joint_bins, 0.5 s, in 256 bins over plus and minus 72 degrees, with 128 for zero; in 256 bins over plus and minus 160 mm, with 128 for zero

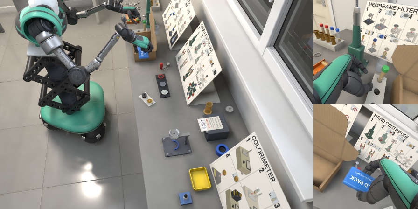R joints 40 37 -12 109 41 -90 27, 562 -242 942, 0 17 -99, 100 0 0, 51, tips 16 14 124, 23 80 126, 6 80 125, -10 43 56, -22 41 51. L joints 15 20 -11 117 4 -65 76, 575 184 856, 46 -49 -74, -75 -66 -2, 15, tips 15 -26 124, 15 -68 126, 6 -43 73, -10 -41 66, -21 -39 60. Torso joints 220. Base. Camera 463 -1426 1933, 9 61 -78, 99 -16 -1

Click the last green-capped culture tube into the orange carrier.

128 128 128 128 128 128 128 96 128 128 128 128 128 128 128 128 128 128 128 128 128 128 128 130 122 126 125 121 129 134 39 128 128 128 128 128 128 128 128 128 128 128 128 128 128 128 128 128 128 128
